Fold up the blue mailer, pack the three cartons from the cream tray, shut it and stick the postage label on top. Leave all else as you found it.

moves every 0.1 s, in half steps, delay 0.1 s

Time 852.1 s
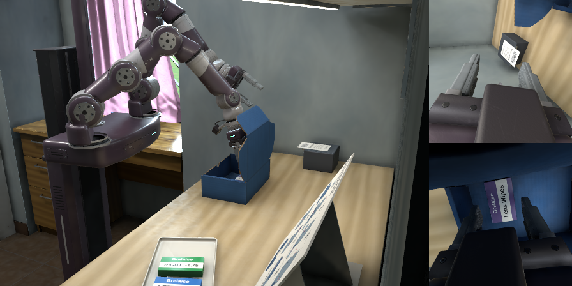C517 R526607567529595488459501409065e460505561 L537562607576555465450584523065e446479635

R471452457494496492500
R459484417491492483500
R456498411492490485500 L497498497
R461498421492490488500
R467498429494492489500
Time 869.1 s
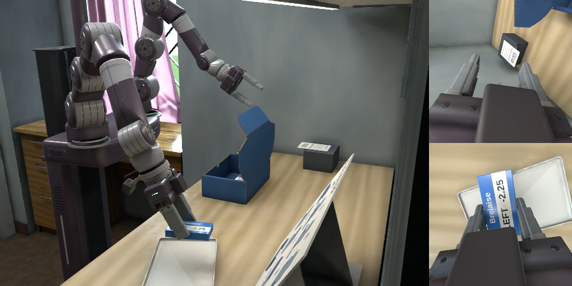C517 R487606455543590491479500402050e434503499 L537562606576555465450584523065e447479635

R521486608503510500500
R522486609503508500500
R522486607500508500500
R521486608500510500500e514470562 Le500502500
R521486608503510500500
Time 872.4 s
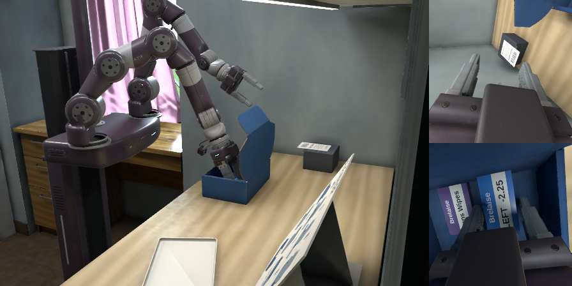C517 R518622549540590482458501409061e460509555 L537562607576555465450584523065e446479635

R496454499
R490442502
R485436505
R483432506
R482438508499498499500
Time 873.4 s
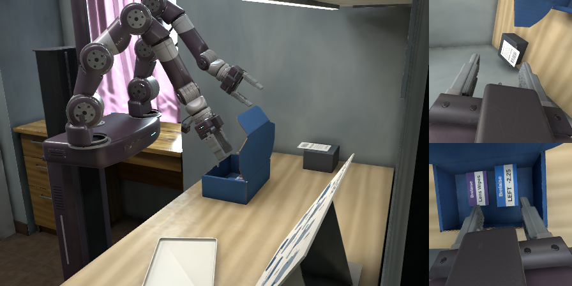C517 R507599558554583484470501405061e440492558 L537562607576555465450584523065e446479635

hold
hold
R499498499
hold
hold
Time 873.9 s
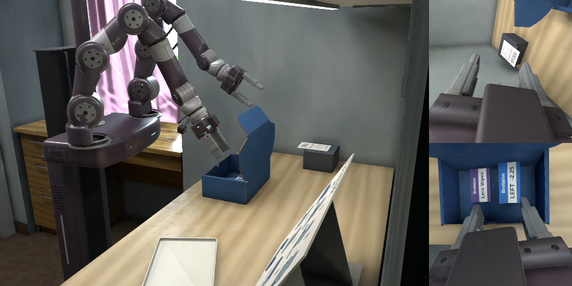C517 R506599559555582484471500404061e439492558 L537562607576555465450584523065e446479635

B507505493
B519513482
L507502501500500500500 B530521471
B536525465
B536525466
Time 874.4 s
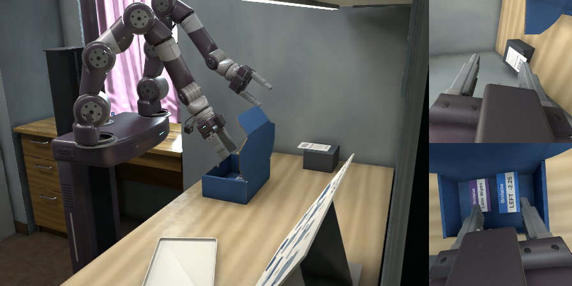C517 R516599555553582479463501407061e449492559 L551562600573554459452584526065e463479635

B528519474
R491496498501500499500 B514510487
R484494496 L481490497
hold
R496498502
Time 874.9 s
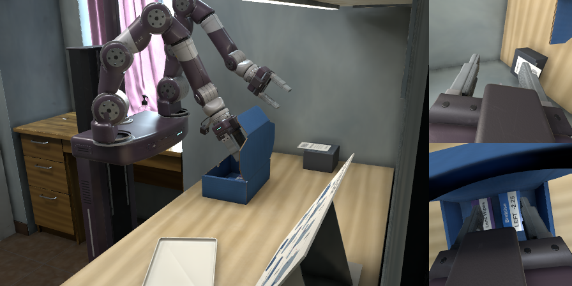C517 R522598552553582477459501409061e455492559 L558561595572554456454584529065e472479635

hold
hold
hold
hold
R478490491499488507485 L515508516512494505481
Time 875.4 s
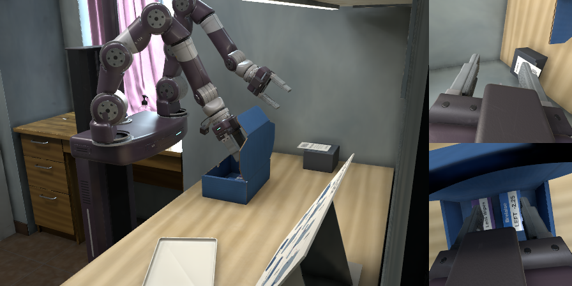C517 R523599552552582477459501409061e456492560 L560562596571554456454584529065e473479635

R465486479496476516500 L538526535523486513500
R451482458497464519500 L543542548529480524500
R442482442497454519500 L539550555531476531500
R443484437498456514500 L522546547527480533500
R451490441498462511500 L503538532517486532500
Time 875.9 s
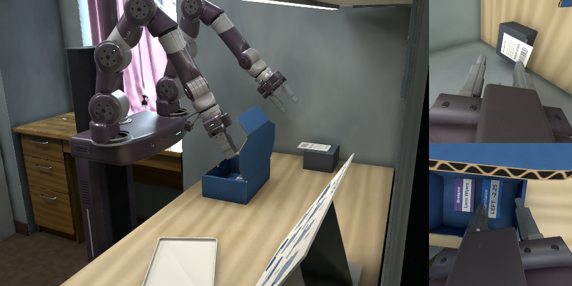C517 R511594540545589492492494400046e446485550 L569574607561578483431562538046e484483632

R456492444499462510500 L494534524511488532500
R459490433499454510500 L484542512507490539500
R464488421500444508500 L473546497502492548500
R481486420502436507500 L464540478491496551500
R498484425500432506500 L456530462481500548500
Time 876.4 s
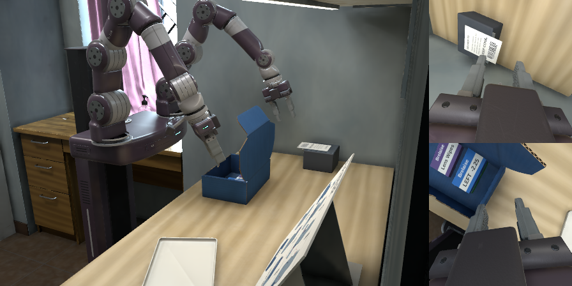C517 R502591521537592513541496409046e441486538 L564585608526596489410528533046e495488629

R524484438499430501500 L451518450471504544500
R544484451499430499500 L451506447465506541500
R551486468500438494500 L458498454466506531500
R547490481501454490500 L467496468470504518500
R527492492500474492500 L479496484481502509500
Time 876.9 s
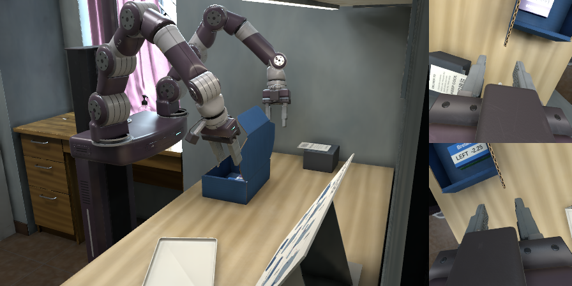C517 R513587509526591532585495447046e453494525 L553587595494592462406508532046e502492630

hold
R499498501
hold
hold
hold
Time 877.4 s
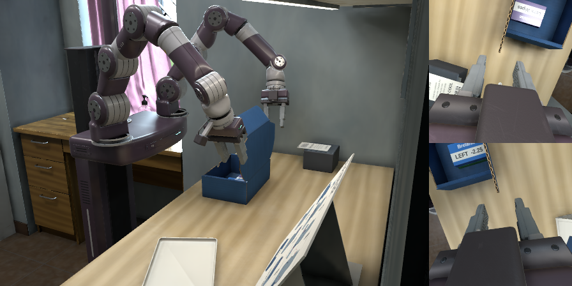C517 R514587509526591533586493450046e454495525 L552587594493591459406507532046e502492630

L499500501
R499498501 L500500500
hold
hold
hold
R505498518 L488498484
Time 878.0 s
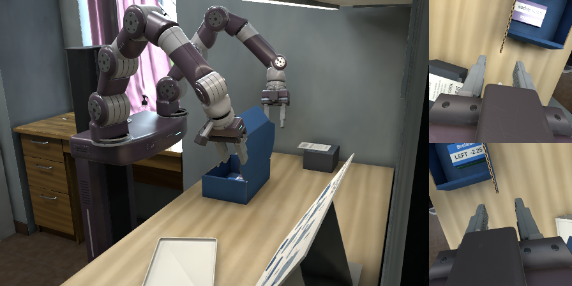C517 R515587509526591533586493450046e454495525 L552587594493591459406507532046e503493630

R512498535499500499494 L479498467499500499494
R513498539 L480498466
R511498532500500497475 L483498471499500499475
R508498521 L488498481
R505498510500500500500 L492498490500500500500
